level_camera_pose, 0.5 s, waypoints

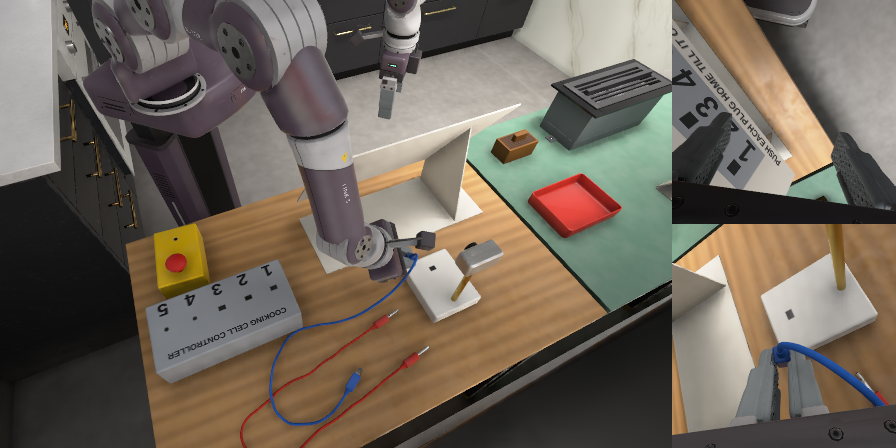R 140 610 372, 55 77 32, 19 27 -95, 14. L 130 506 726, 0 100 0, 32 0 95, 94. Base. Camera 720, 1 80 60, 100 -1 0
R535653343555577532519527405014 L533627431500600500532500595094 B500500500

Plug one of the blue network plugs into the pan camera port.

R541660348557577530545501411000 L533626431500600500532500595094
